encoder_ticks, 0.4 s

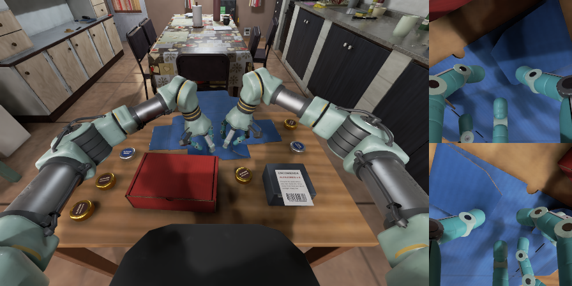R joints 79 21 -74 75 -124 103 105, 580 -54 51, -2 29 -96, -8 95 30, 41, tips 0 -28 146, 25 14 147, -24 14 147. L joints 75 19 -72 78 -132 104 118, 574 29 33, 3 -27 -96, -7 96 -27, 41, tips 0 28 147, 25 -14 147, -25 -14 147. Torso joints 259. Base. Head 0 45. Camera 107 0 517, 70 0 -71, 0 -100 0
2947,2289,1202,2904,638,3223,3245,41,0,-28,146,25,14,147,-24,14,147,2904,2259,1234,2939,547,3229,3393,41,0,28,147,25,-14,147,-25,-14,147,259,0,0,2048,2048,2560

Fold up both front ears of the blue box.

2943,2285,1184,2943,595,3204,3290,41,0,-28,147,25,14,147,-25,14,147,2910,2274,1226,2983,523,3231,3423,45,0,35,149,25,-14,147,-25,-14,147,259,0,0,2048,2048,2560
